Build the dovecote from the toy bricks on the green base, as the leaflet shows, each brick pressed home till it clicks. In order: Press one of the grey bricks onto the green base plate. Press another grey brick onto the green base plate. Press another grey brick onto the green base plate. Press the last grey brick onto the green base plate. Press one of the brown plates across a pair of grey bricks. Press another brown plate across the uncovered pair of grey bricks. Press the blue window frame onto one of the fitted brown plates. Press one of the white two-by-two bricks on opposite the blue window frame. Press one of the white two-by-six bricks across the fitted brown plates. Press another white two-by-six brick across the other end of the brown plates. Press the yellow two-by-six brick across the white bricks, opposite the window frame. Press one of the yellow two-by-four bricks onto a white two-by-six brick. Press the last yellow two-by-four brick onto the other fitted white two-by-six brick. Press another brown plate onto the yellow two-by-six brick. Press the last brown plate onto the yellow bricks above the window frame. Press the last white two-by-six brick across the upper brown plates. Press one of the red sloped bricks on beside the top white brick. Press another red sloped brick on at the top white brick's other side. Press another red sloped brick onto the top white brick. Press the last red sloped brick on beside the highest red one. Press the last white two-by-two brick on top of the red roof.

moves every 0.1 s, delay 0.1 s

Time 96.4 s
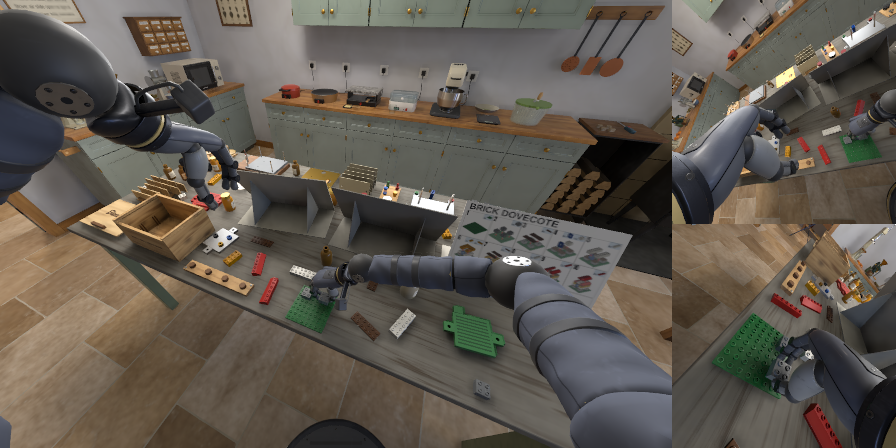C544 R491671341499600501407499537025t515526624i524567625m506567625r490543556l478542551e581591304 L449559330500600500486500401043t515482625i524424625m506424626r490460567l479461559e379551283 E500543

R500507500
hold
hold
hold
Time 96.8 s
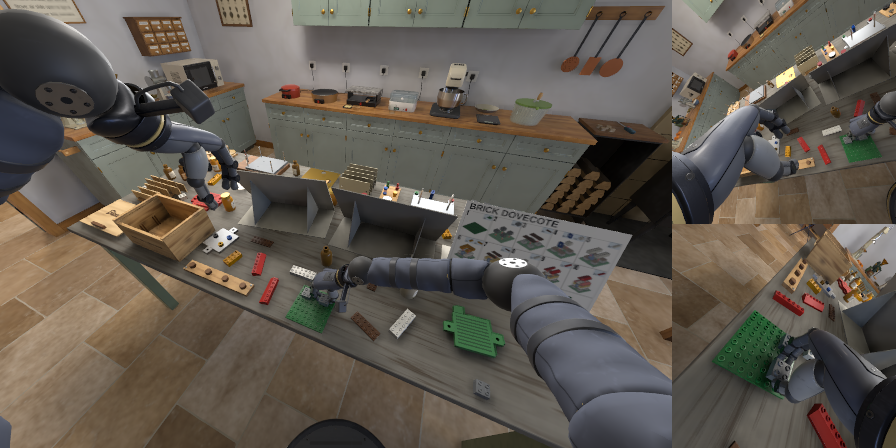C544 R491673341499600501407499538025t515526624i524567625m506567625r490543556l478542551e581592304 L449559330500600500486500401043t515482625i524424625m506424626r490460567l479461559e379551283 E500543

hold
R500505500
R500509500
R500512500
R500512500
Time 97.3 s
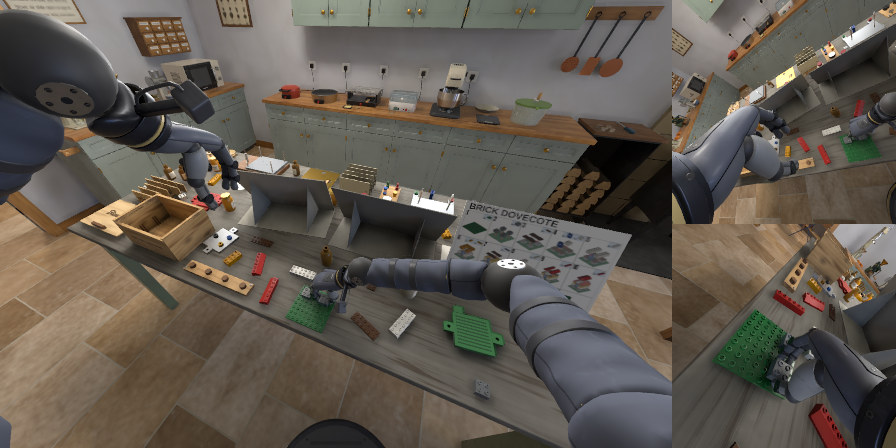C543 R491674342499600501407498538025t515526624i523566625m506566625r490543556l478542551e580592304 L449559330500600500486500401043t515482625i524424625m506424626r490460567l479461559e379551283 E500543

R501512500
hold
R501509500
R501506500
R501503500
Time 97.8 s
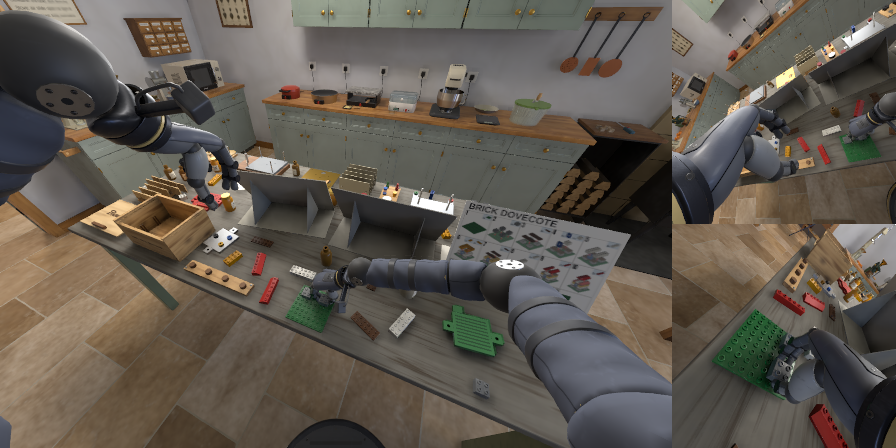C543 R491674342499600501407498537025t515525624i523566624m506566624r490543556l478542551e580593304 L449559330500600500486500401043t515482625i524424625m506424626r490460567l479461559e379551284 E500543

R501501500
R501501500
hold
hold
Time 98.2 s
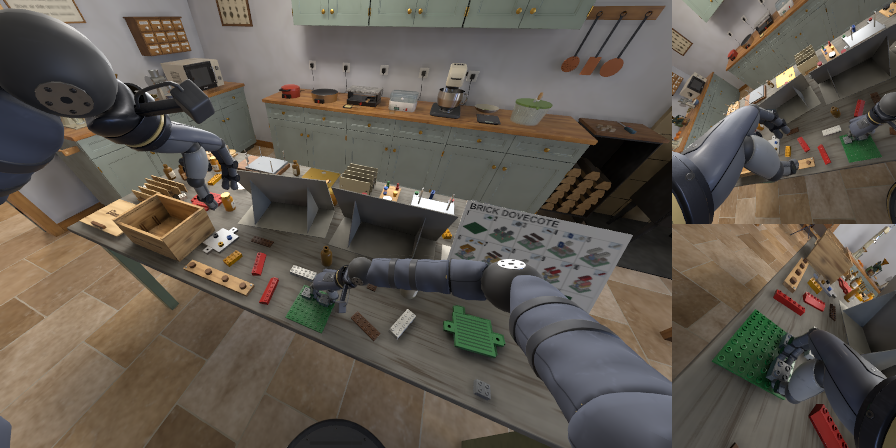C544 R491673341499600501407499537025t515525624i523566624m506566625r490543556l478542551e580592304 L449559330500600500486500401043t515482625i524424625m506424626r490460567l479461559e379551283 E500543

R501500500t502518495i499492498m500492497
R501499500t500499500i500499500m500499500
Rt500498500i500501500m500501500
R500499500t500498500i500503500m500503500
R500498500t500498500i500504500m500504500
R500494500t500500499i500501500m500501500
